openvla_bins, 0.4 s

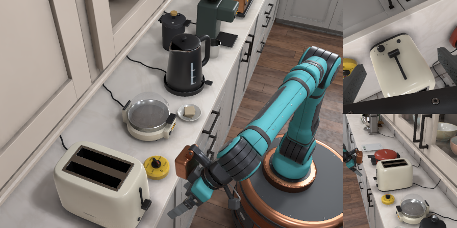R 27 232 1004, -59 56 58, -38 44 -81, 110. Camera 1059, 0 -70 -71

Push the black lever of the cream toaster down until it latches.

done
